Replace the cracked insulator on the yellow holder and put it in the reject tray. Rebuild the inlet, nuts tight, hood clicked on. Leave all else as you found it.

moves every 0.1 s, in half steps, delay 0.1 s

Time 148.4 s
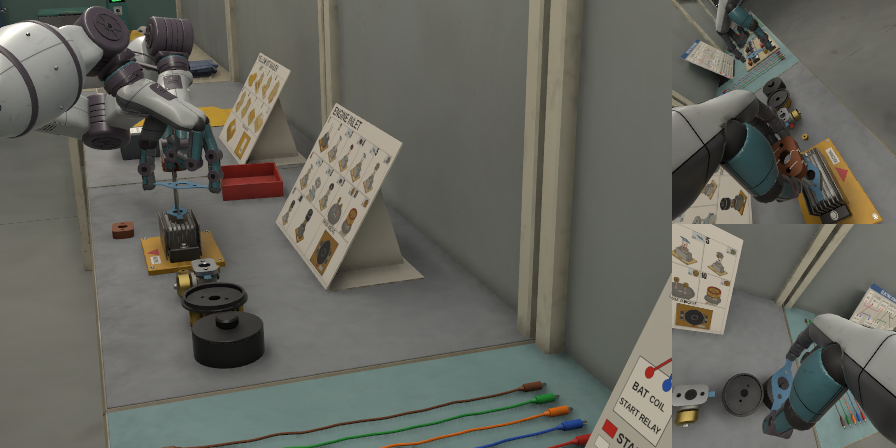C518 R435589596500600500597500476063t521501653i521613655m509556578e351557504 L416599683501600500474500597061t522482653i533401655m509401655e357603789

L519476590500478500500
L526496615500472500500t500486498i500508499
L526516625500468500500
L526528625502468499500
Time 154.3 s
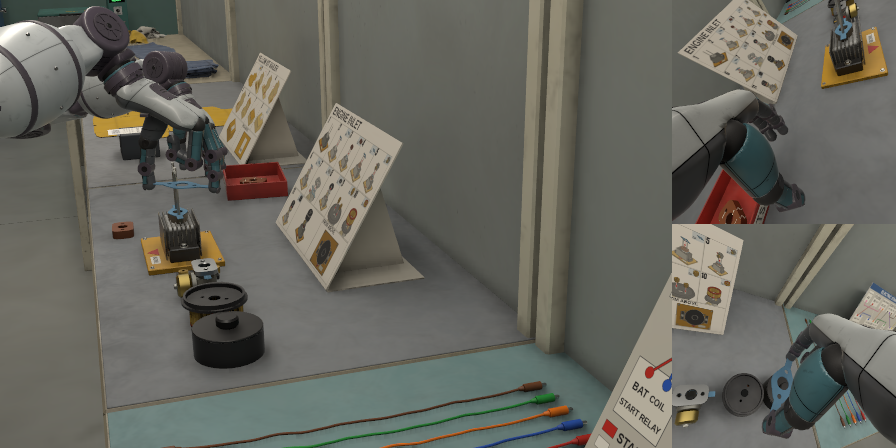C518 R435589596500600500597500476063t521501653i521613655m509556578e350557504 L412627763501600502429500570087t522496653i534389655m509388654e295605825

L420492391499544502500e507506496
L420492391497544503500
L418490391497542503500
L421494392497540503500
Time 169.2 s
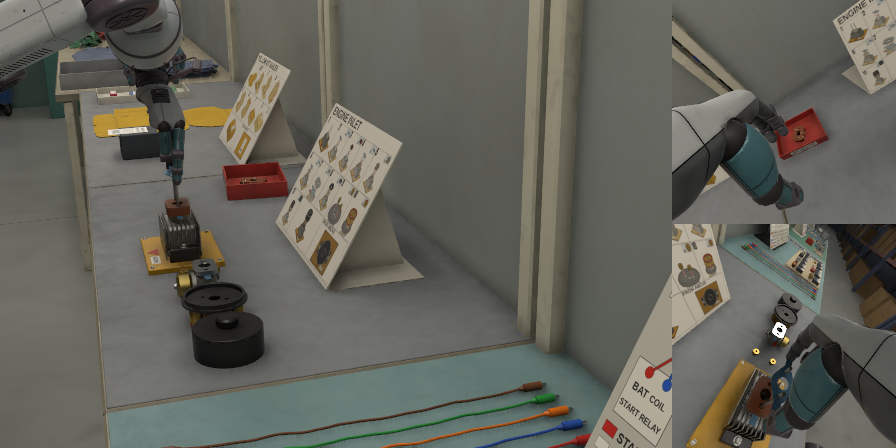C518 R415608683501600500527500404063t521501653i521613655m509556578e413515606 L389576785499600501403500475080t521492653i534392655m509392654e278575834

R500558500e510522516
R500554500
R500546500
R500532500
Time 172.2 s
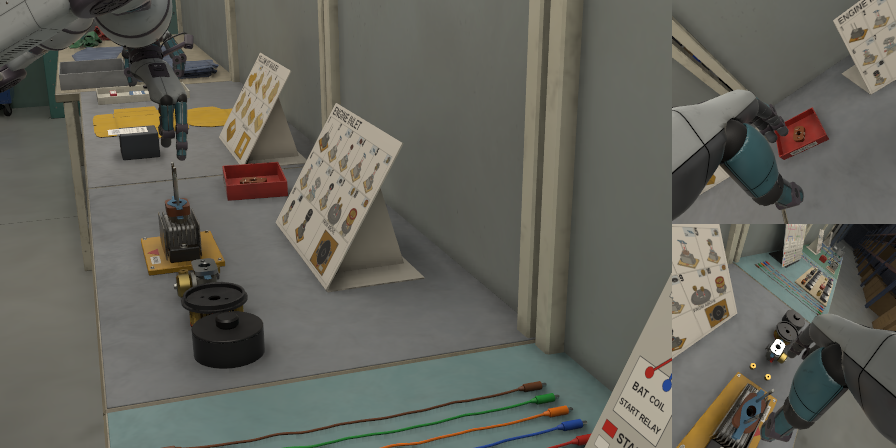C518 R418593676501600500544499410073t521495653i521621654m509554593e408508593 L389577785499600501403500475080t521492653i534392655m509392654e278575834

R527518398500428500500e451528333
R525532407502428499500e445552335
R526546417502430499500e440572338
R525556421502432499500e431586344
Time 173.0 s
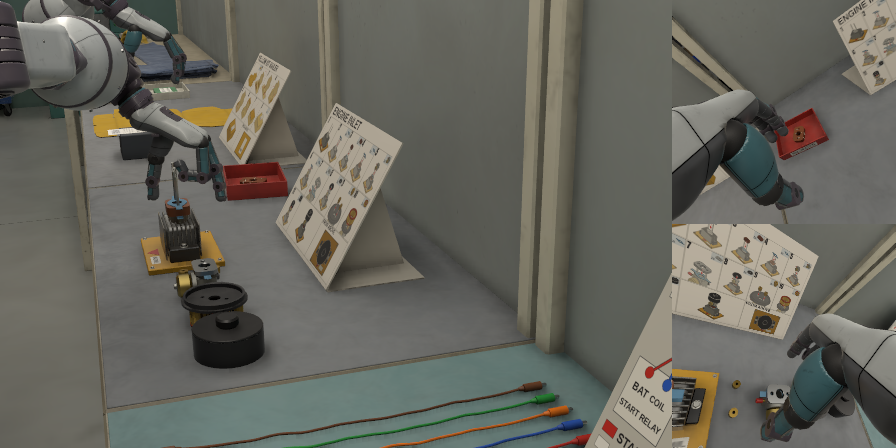C518 R429609639500600500600500491073t521495653i521621654m509554593e383533529 L389576785499600501403500475080t521492653i534392655m509392654e278575834

R516572448504452499500e417614418
R510562468502474499500e454574458
R505542486502490499500
R502520499
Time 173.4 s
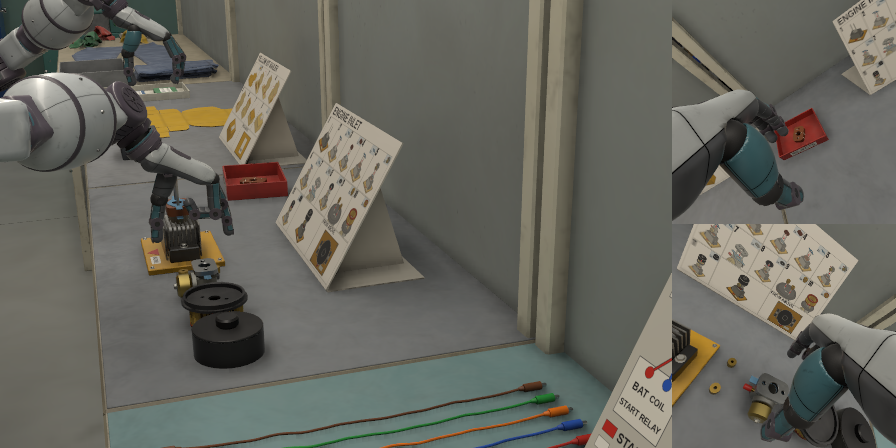C518 R432622629500600500597500524073t521495653i521621654m509554593e368553513 L389576784499600501403500475080t521492653i534392655m509392654e278575834

R498508501
hold
hold
Ri501500500
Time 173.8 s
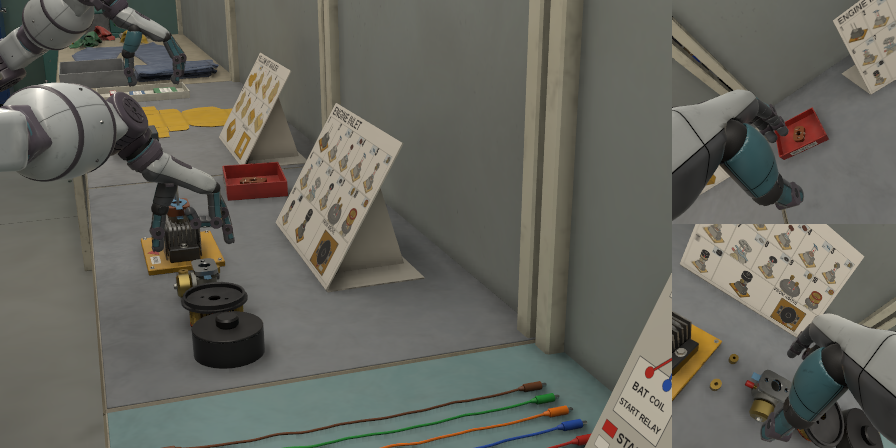C518 R432625629500600501597500525073t521495653i521621654m509554593e367555513 L389577785499600501403500475080t521492653i534392655m509392654e278575834

Rt500499500i503502500m499500510
Rt500496500i507505500m498507533
Rt501493499i508507499m499539554
Rt501493499i508506499m500565548
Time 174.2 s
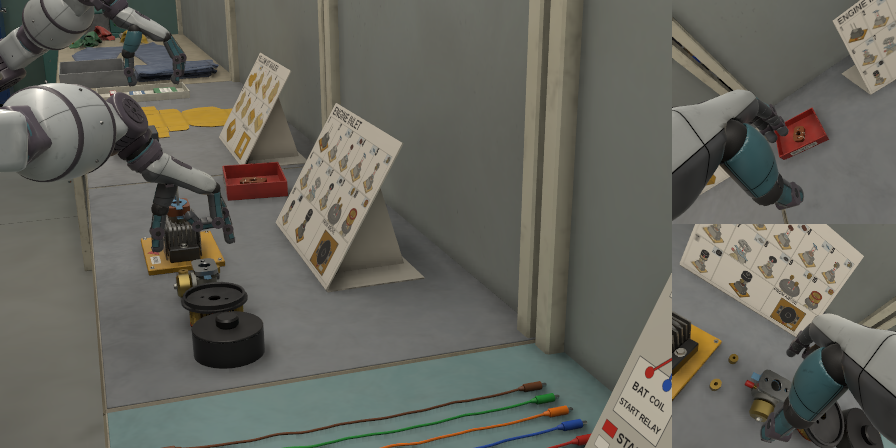C518 R432625629500600501597500525076t521493653i524624654m508554607e367555512 L389576785499600501403499475080t521492653i534392655m509392654e278575834

Ri506504499m501560525
Rm503540506
Rm502518500
Rm501508500
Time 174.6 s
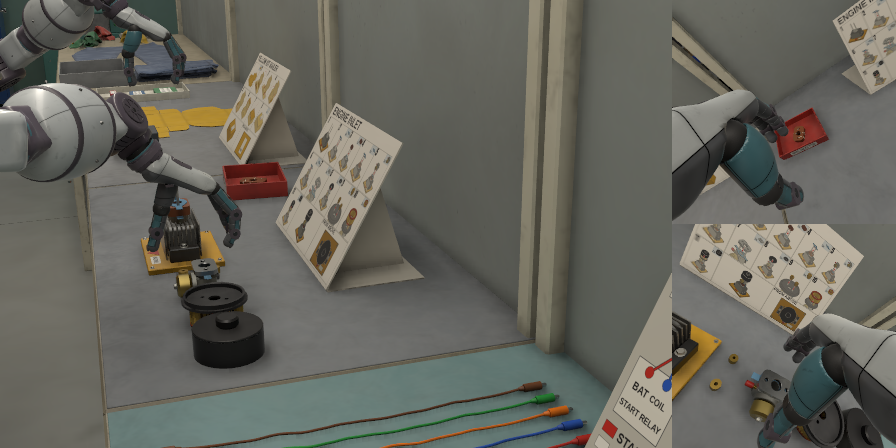C518 R432625628500600501597500525119t522486652i533630653m508622655e367555513 L389576785499600501403500475080t521492653i534392655m509392654e278575834

R500502500t500506501i500495501m500498499
R502516499t500509501i500491501m500493500
R502534499500498500500t499508501i500489501m500490500
R500558500t499506500i500494500m500494500
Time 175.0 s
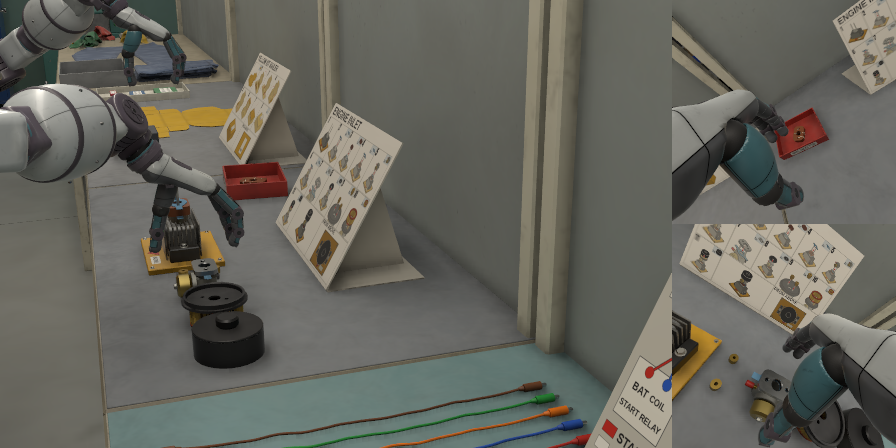C518 R433626629500600501597500525114t522492653i533625654m509626654e367555513 L389576785499600501403500475080t521492653i534392655m509392654e278575834

R500576500t500507500i500495500m500494500
R500568500t500509500i500493500m500493500
R500546500t500506500i500495500m500491500e509504504
R498522501t500506500i500495500m500495500e504500501
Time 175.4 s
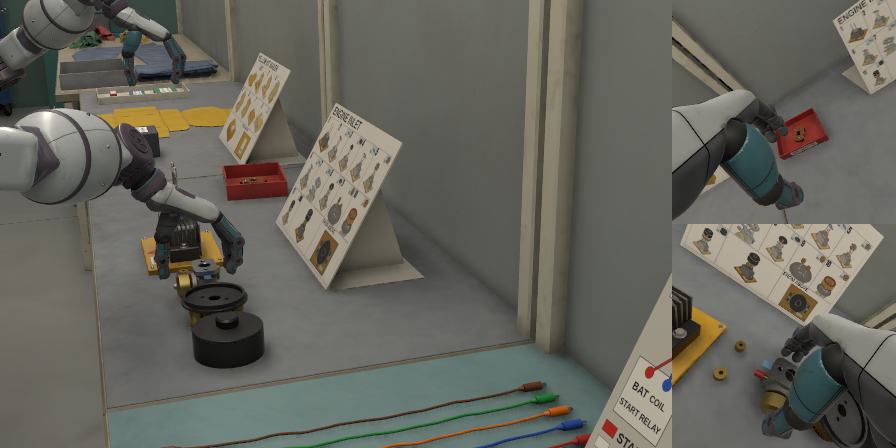C518 R433640629500600501597500526095t522501653i533615655m509617654e369558514 L389577785499600501403499475080t521492653i534392655m509392654e278575834

Rt500504500i500495500m500495500e502498501
Rt500505500i500497500m500498500
Rt500501500m500499500
R500502500t500503500i500497500m500497500
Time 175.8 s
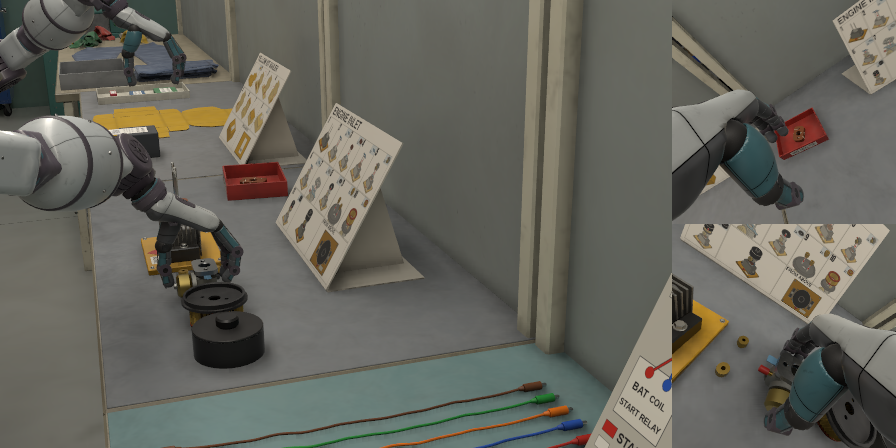C518 R433642629500600501597500526082t521507653i533609655m509610654e370558514 L389576785499600501403500475080t521492653i534392655m509392654e278575834

Rt500506500i500493500m500493500
Rt500509500i500490500m500490500
Rt499500500i501500500m500494500
Rt500507500i500498500m500499500
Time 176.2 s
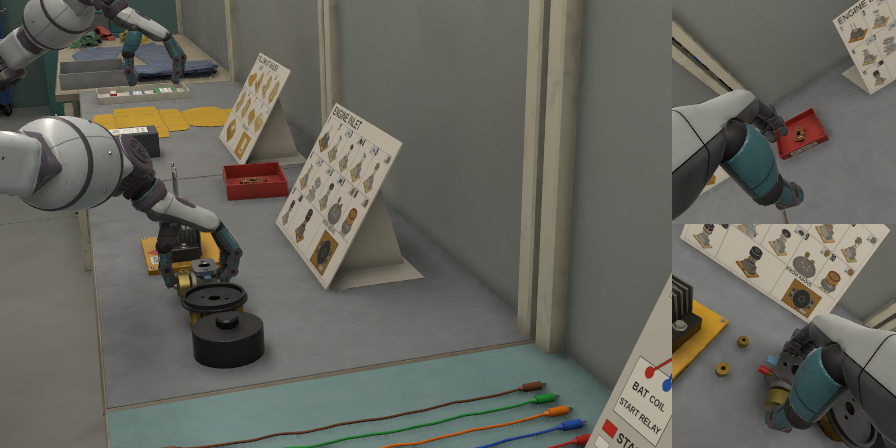C518 R433643629500600501597500526075t521510653i533605655m509605654e370558515 L389576785499600501403499475080t521492653i534392655m509392654e278575834

Rt501516499i500495500m500496499
Rt502523499i499491500m500492499
Ri499490500
Rt501522498i499488499m500489498
R502498499t501521498
R502490499
R500478500
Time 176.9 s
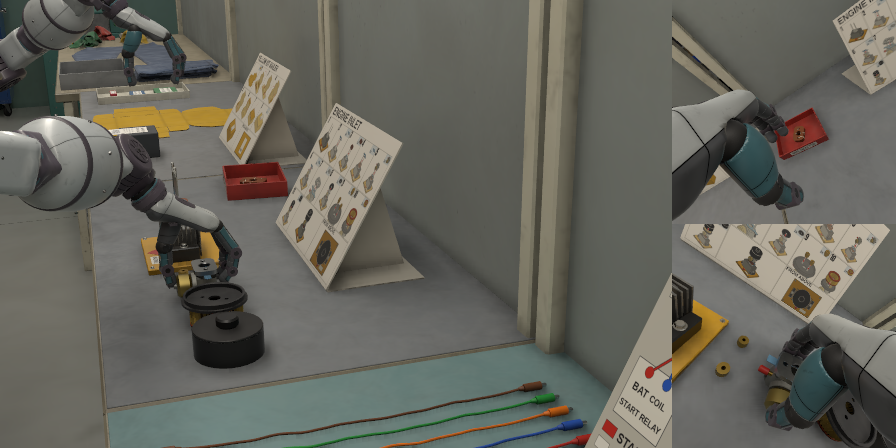C518 R433643629500600501597500526073t522512653i534605654m509605654e370558514 L389576785499600501403500475080t521492653i534392655m509392654e278575834

R498480501
R500488500
R500496500
hold
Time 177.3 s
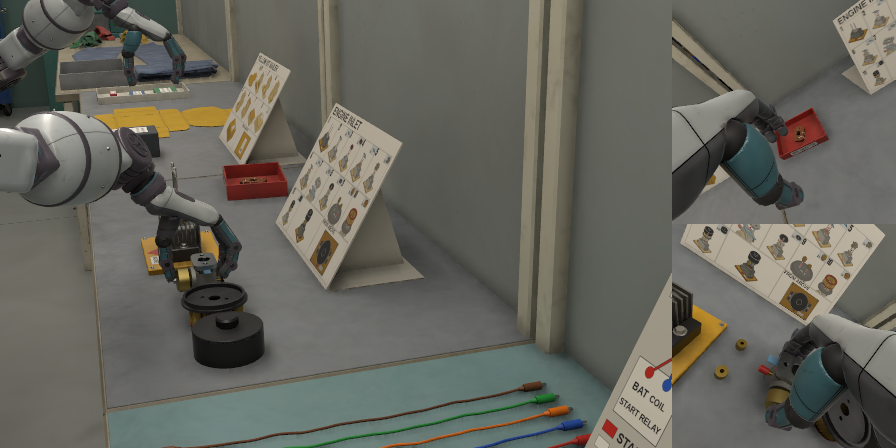C518 R433640629500600501597500526073t522512653i534605654m509605654e369557514 L389576785499600501403500475080t521492653i534392655m509392654e278575834

R498496501
R497482505
R495464514
R488432534
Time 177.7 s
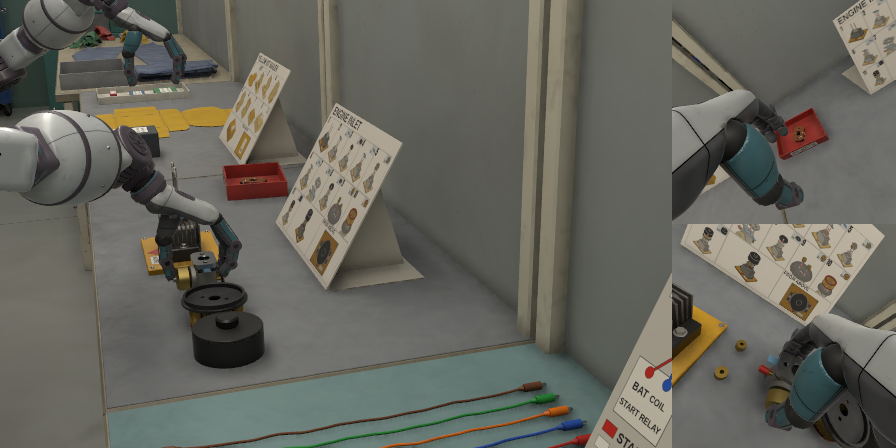C518 R432638629500600501597500526073t522512653i534605654m509605654e369557514 L389577785499600501403499475080t521492653i534392655m509392654e278575834

R482406552500498500500e529460524
R478388566e540442535
R475384571
R473382573
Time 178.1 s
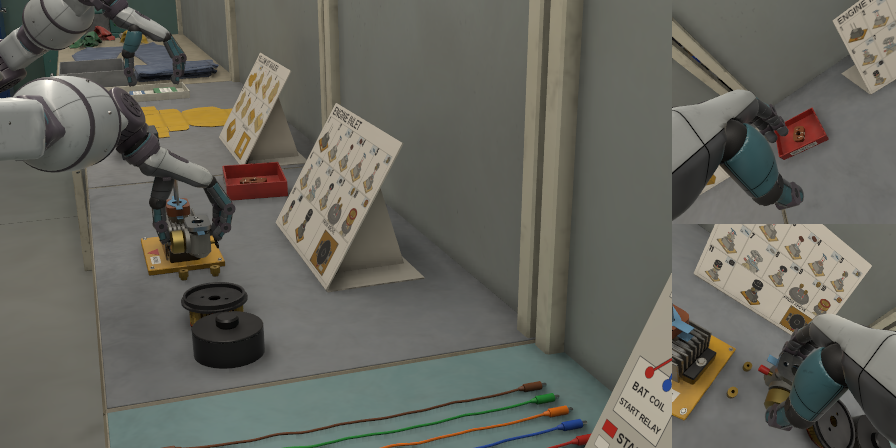C518 R429621638500600501596499527073t521512653i534604654m509605654e374550518 L389577785499600501403499475080t521492653i534392655m509392654e278575834

R474384575
R472390582e557438570
R466402591498498501500
R462426607
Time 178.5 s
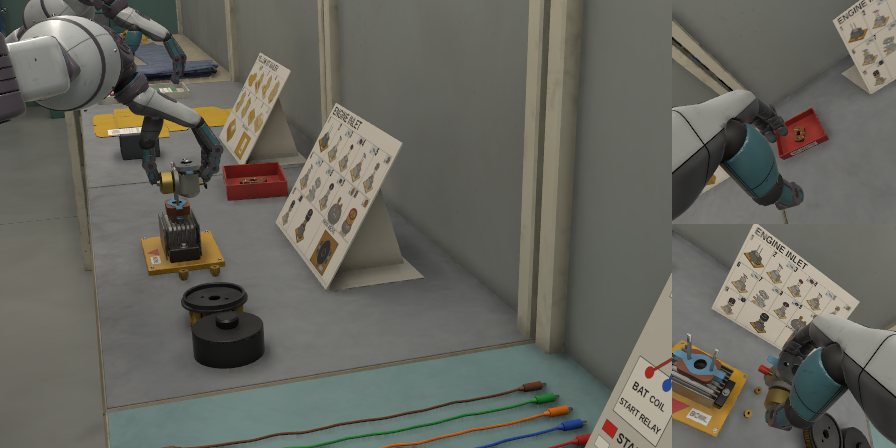C518 R423598654500600501596499527073t521512653i534604654m509605654e385537530 L389576785499600501403499475080t521492653i534392655m509392654e278575834

R458450616e567428617
R462476609e558440613
R467494589e546458598
R479516555e531482564
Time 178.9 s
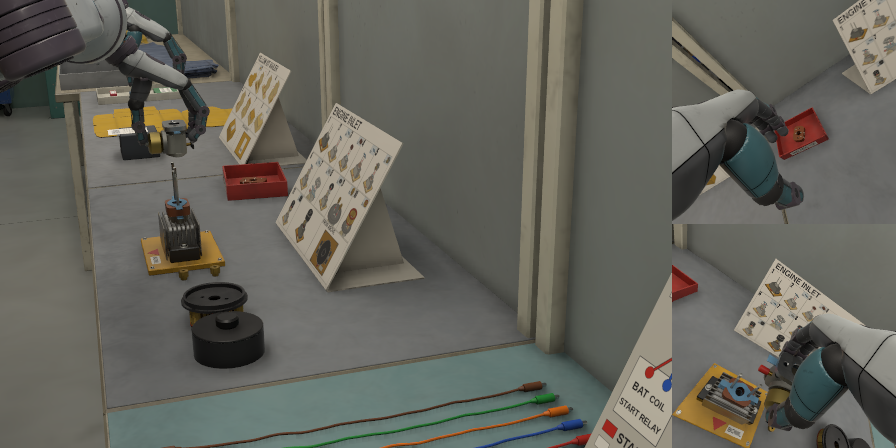C518 R415586677500600500596500528073t521512653i534604654m509605654e398523553 L389577785499600501403499475080t521492653i534392655m509392654e278575834

R490528523
R497524503
R499508498
hold
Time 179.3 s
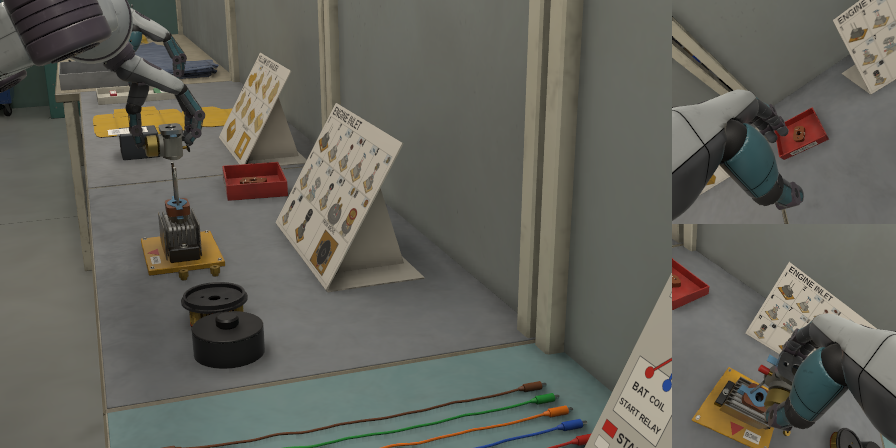C518 R412591684500600500596500528073t521512653i534604654m509605654e403522562 L389577785499600501403499475080t521492653i534392655m509392654e278575834

hold
hold
hold
R500510500500498500500t502522498
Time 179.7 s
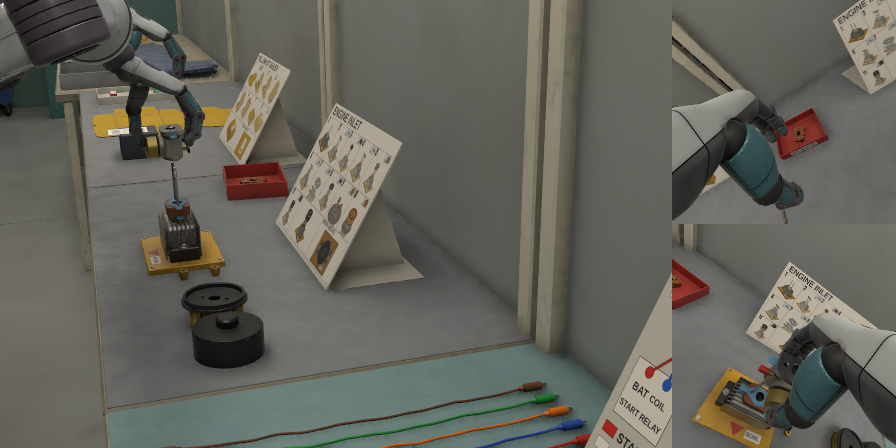C518 R412591684500600501596500528073t521512653i534604654m509605654e403522562 L389576785499600501403500475080t521492653i534392655m509392654e278575834

R500520500
R499524498
R499518498
R500510500
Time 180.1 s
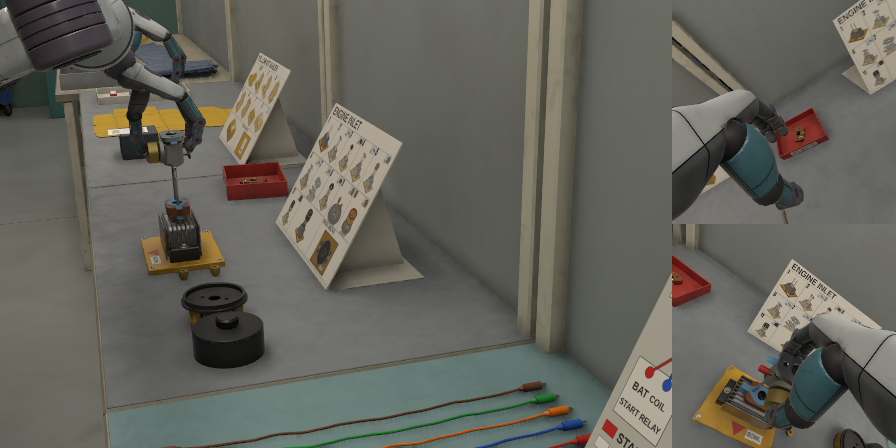C518 R412595684500600501596500528073t522512653i534605654m509605654e404524562 L389576785499600501403499475080t521492653i534392655m509392654e278575834

hold
R500500500
hold
R500502500
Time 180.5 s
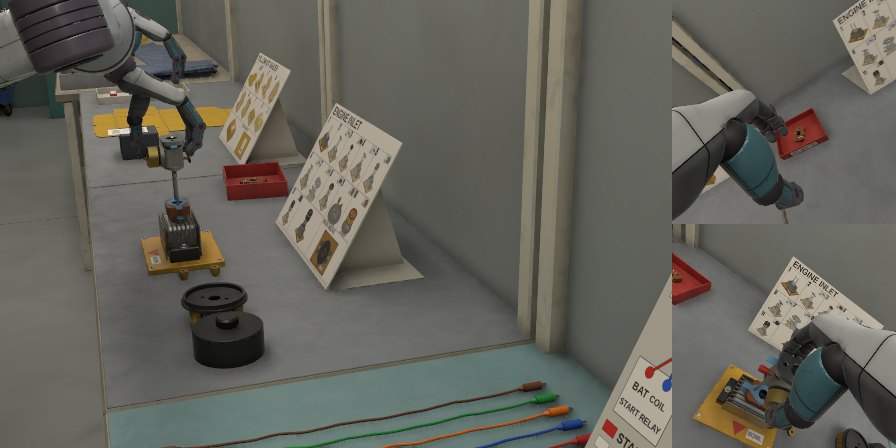C518 R412596684500600501596500528073t522512653i534604654m509605654e405525562 L389576785499600501403500475080t521492653i534392655m509392654e278575834

R500512500
R500526500
R500542500e509518504
R498552501e512524507
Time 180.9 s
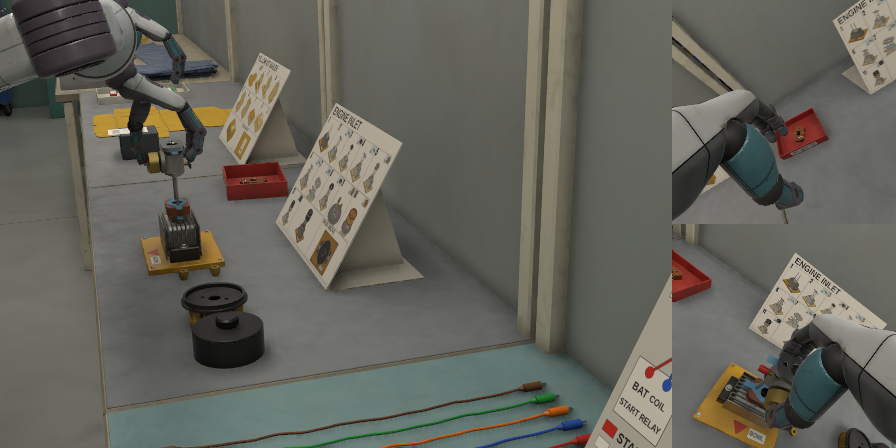C518 R412600684500600501596500528073t522512653i534604654m509605654e405526562 L389576785499600501403500475080t521492653i534392655m509392654e278575834

R498556501e513524509
R500552500
R499542498
R499528498
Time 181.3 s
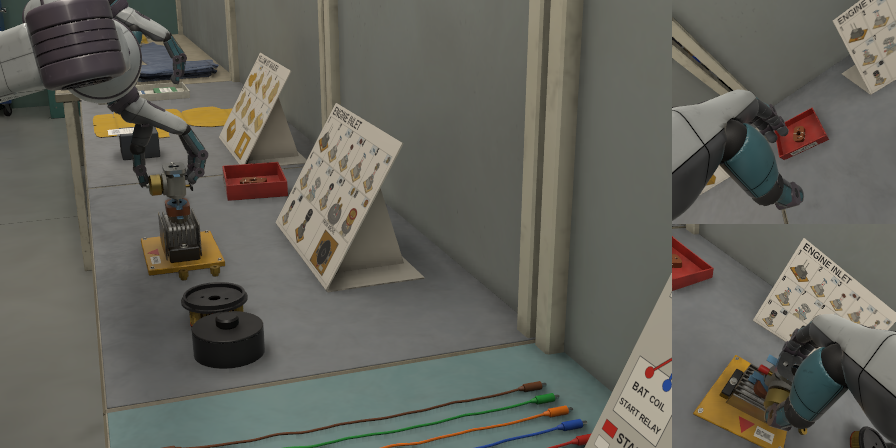C518 R412612684500600500596500528073t522512653i534604654m509605654e408532564 L389576785499600501403499475080t521492653i534392655m509392654e278575834

R498514501
hold
Rt500521498i499489500m499489499
Rt500521497
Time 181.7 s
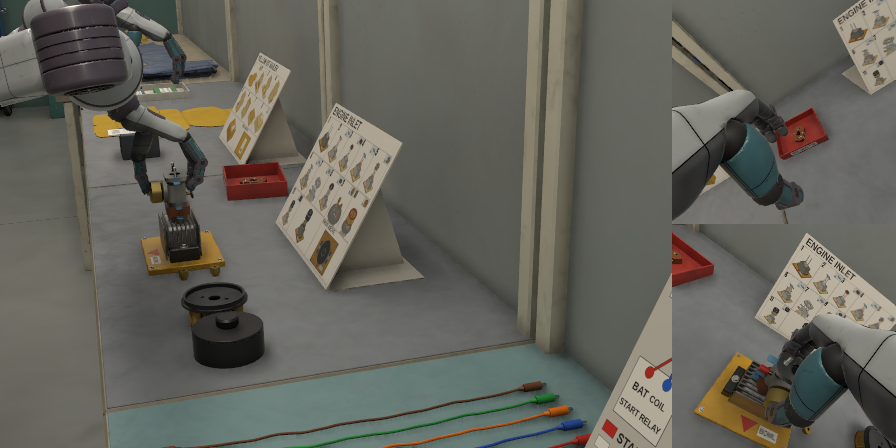C518 R412614684500600501596500528067t523515653i534602654m509603654e409534565 L389576785499600501403500475080t521492653i534392655m509392654e278575834

Rm500489499
Rt500518498i498494499m501490499
R504506493t500507500i498501500m501495500
R504506493t499500500i499504500m500498500
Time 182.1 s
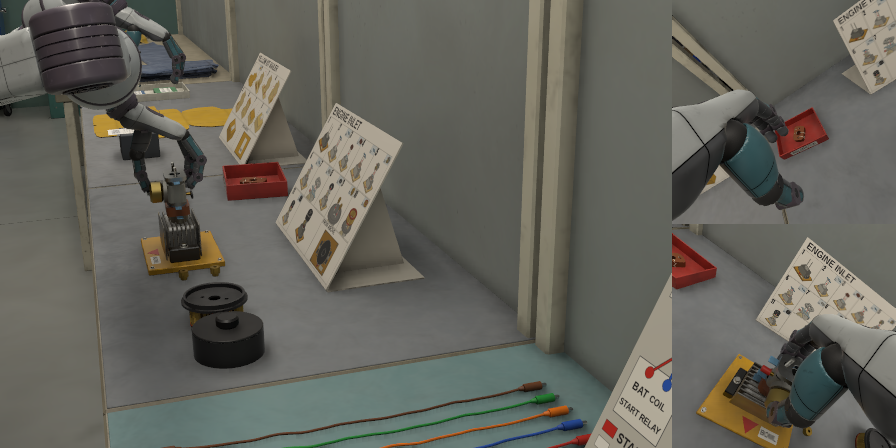C518 R411613685501600501596499529064t522517653i535597654m509604654e409534565 L389576785499600501403500475080t521492653i534392655m509392654e278575834

R505506495t499494500i498508500m500503500
Rt499490500i498510500m500506500
Ri499510500
R500500500500500500500i500505500
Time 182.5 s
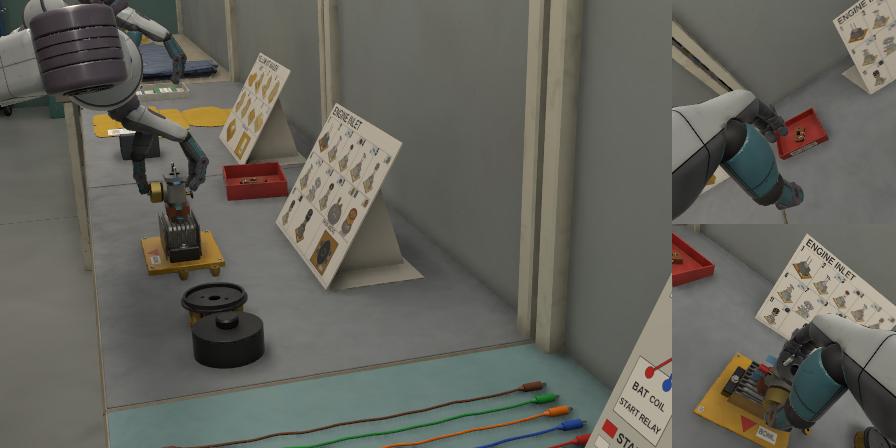C518 R412614684500600501596500529080t521508653i534608655m509608655e409534564 L389577785499600501403499475080t521492653i534392655m509392654e278575834

Rt500499500i500501500
R500490500t500497500i500502500m500503500
R500476500t500494500i500505500m500506500
R500454500t500491500i500508500m500509500
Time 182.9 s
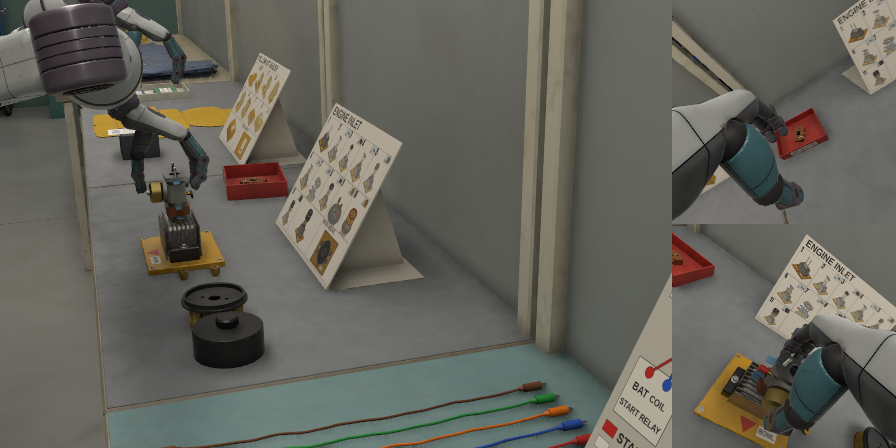C518 R412613684500600501596500529088t521504653i534612655m509612655e409534564 L389576785499600501403500475080t521492653i534392655m509392654e278575834

R500430500t500490500i500510500m500511500e483458490
R504418491500502500500t500490500i500510500m500511500e475454482
R509422477500504500500t500490499i500510499m500511500e469462469
R518448450500508500500
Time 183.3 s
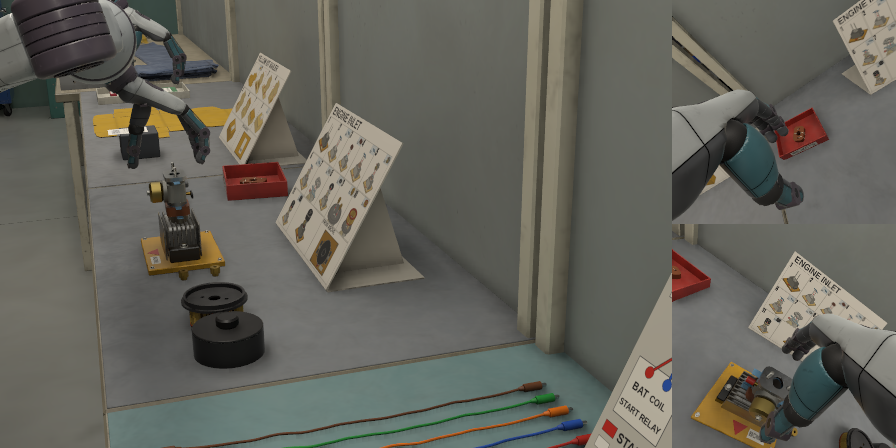C518 R412599683500600501596499528114t521491653i534626655m509625655e405527562 L389577785499600501403499475080t521492653i534392655m509392654e278575834

R532474417500514500500
R542496390500518500500
R546506381500520500500e436540395
R545516379498522501500e433542402
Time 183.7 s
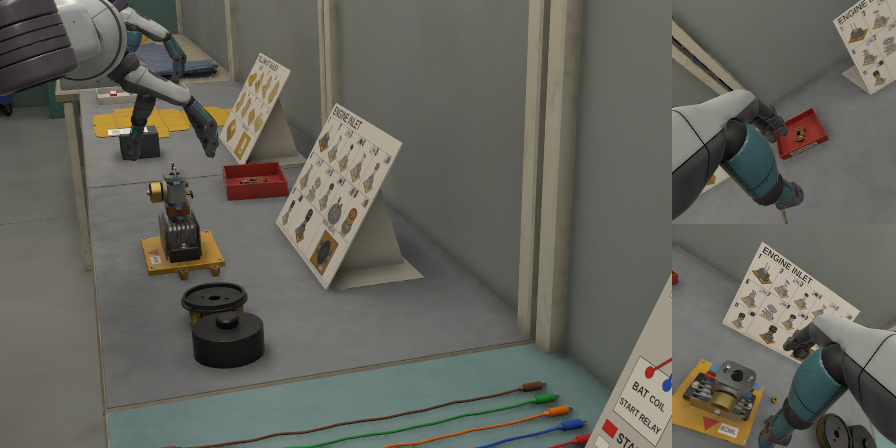C518 R419594665501600501598499518119t521486652i534630654m509630655e396529545 L389577785499600501403500475080t521492653i534392655m509392654e278575834

R544524381498522501500e433554410
R543536386498520501500e433560416
R543546386498520501500e431556425
R543552388498522499500e433556433
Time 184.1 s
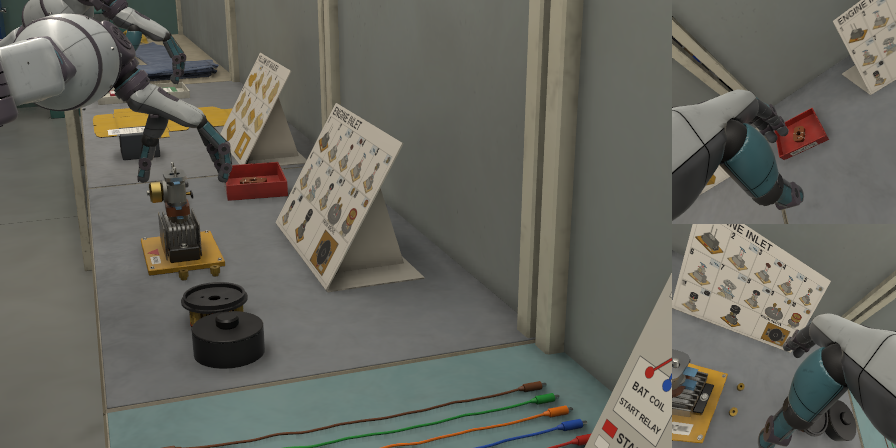C518 R429599640500600501600500503119t521486651i534630654m509630655e381540526 L389576785499600501403500475080t521492653i534392655m509392654e278575834

R543554388499522498500e431556439 L500500500
R541554388500520500500e431552448
R541552388498520501500
R538554397498520499500
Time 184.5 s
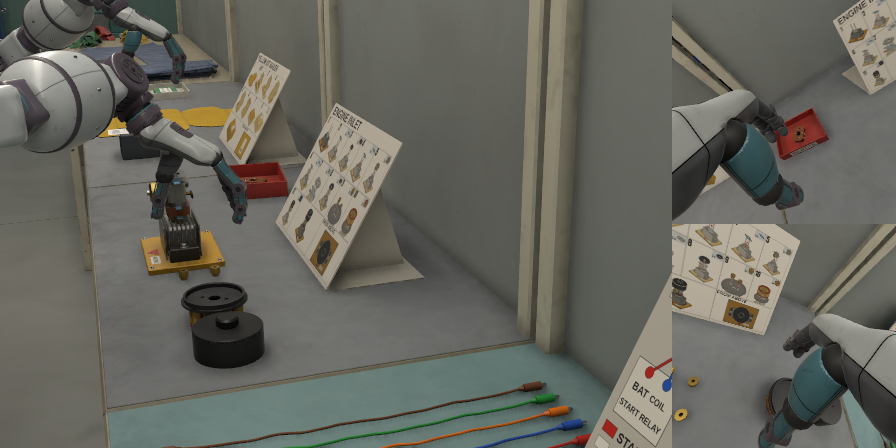C518 R438610616500600501599500488119t521486651i534630654m509630655e366552513 L389576785499600501403500475080t521492653i534392655m509392654e278575834

R535558410498518499500
R525554436499512498500
R512548468499506498500
R504532491
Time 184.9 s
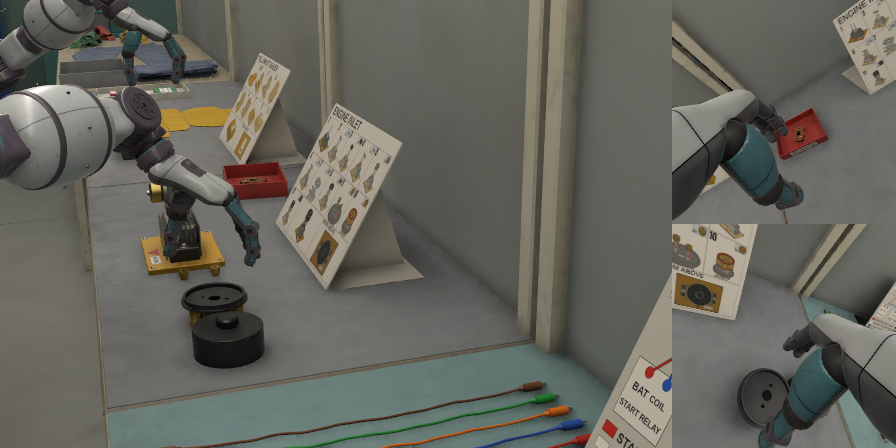C518 R444622599500600501597500477119t521486651i534630654m509630655e356559506 L389576785499600501403500475080t521492653i534392655m509392654e278575834

R500514500
hold
hold
hold
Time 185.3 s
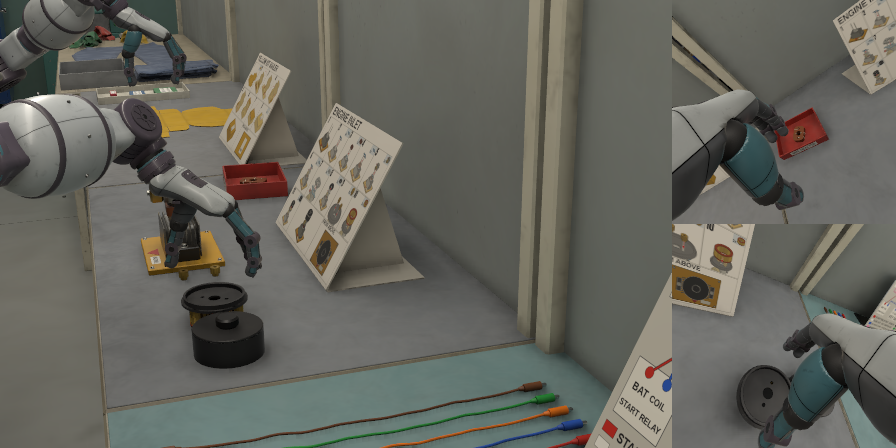C518 R444625599501600501597499477119t521486651i534630654m509630655e355560506 L389577785499600501403500475080t521492653i534392655m509392654e278575834

R500514500
R500532500
R500554500500502500500
R500564500t500502501i500498501m500498500
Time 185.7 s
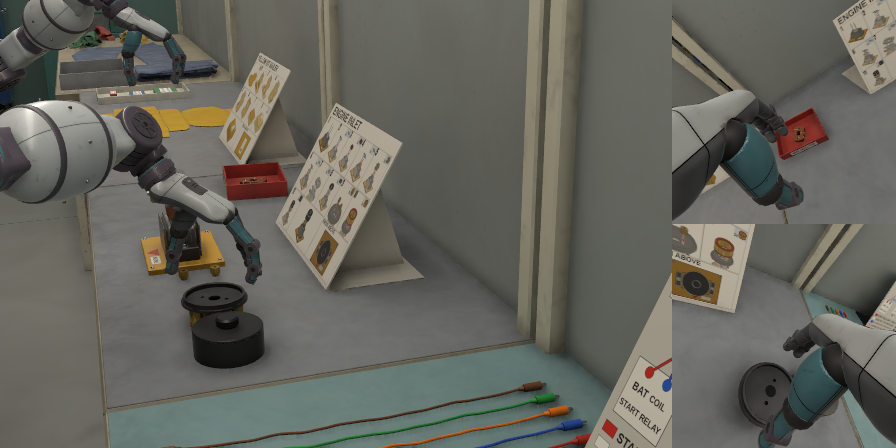C518 R444629599501600501597499476119t521486651i534630654m509630655e356561506 L389576785499600501403500475080t521492653i534392655m509392654e278575834

R498558501
R498538501
R498518501
hold
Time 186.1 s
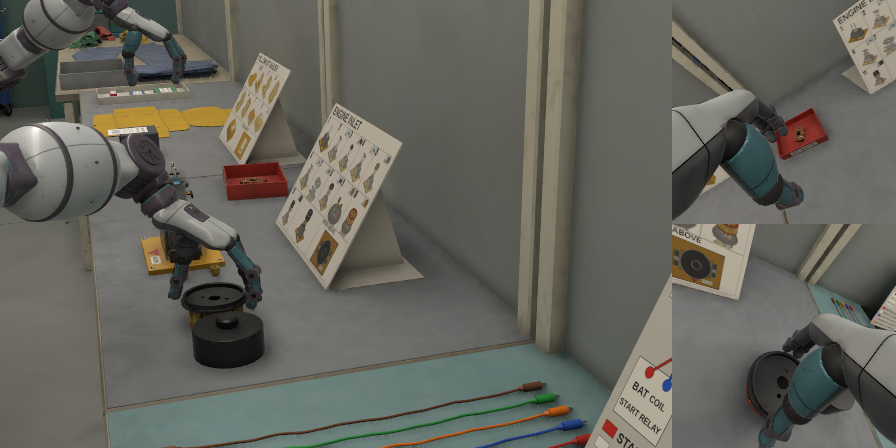C518 R444640599501600501597500476119t521488652i534628654m509629655e358562507 L389577785499600501403499475080t521492653i534392655m509392654e278575834

R500500500
Rt500504501i500498500m500499500
Rt500507501i500494500m500496500
Rt500510501i500492500m500492500
Rt500510500i500491500m500490500
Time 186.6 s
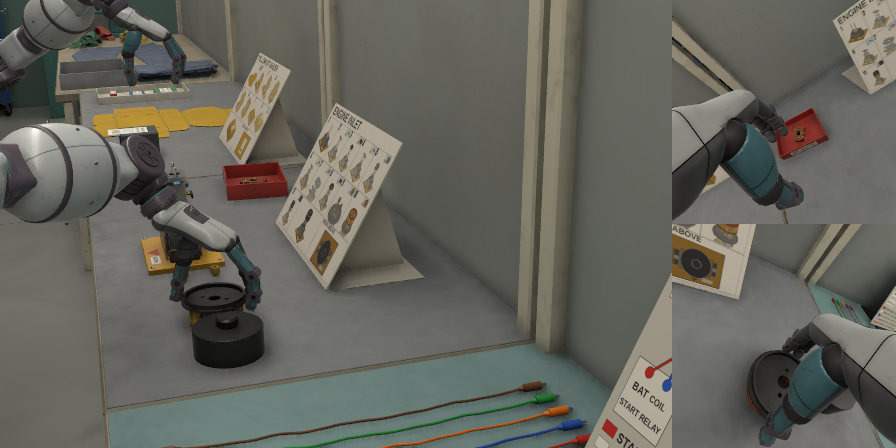C518 R444640599501600501597499476114t521492653i534624655m509627655e358562507 L389576785499600501403500475080t521492653i534392655m509392654e278575834

Rt500498500i500501500m500489500
Rt500503501i500498501m500501500
Rt500511502i500496501m501500500
Rt500519502i499492501m500498500
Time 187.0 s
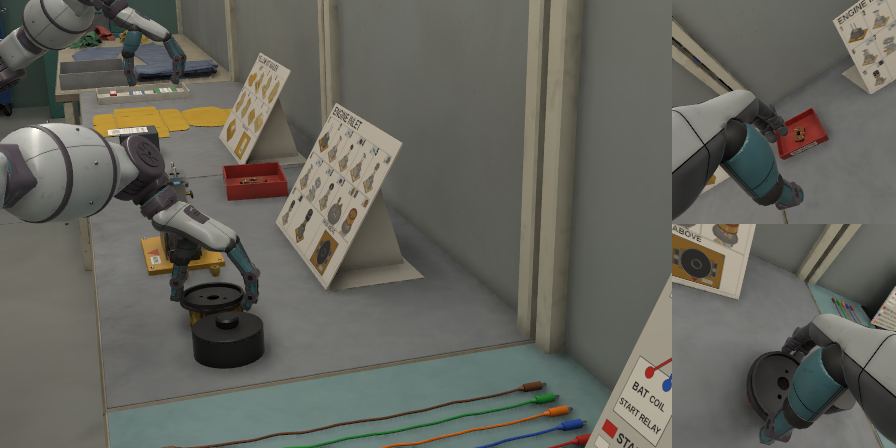C518 R444640599501600501597499476109t521491653i534622655m509620655e358562507 L389577785499600501403500475080t521492653i534392655m509392654e278575834

Ri499492501m500494500
Ri499490502
Rt501514502
Rm500493500
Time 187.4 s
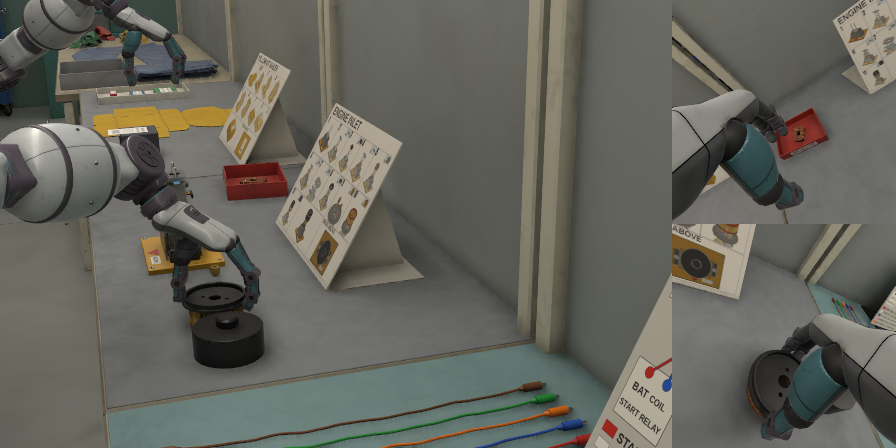C518 R444640599501600501597499476106t521496653i534622654m509622654e358562507 L389577785499600501403500475080t521492653i534392655m509392654e278575834

hold
R500496500
R500482500
R499464504500502500500
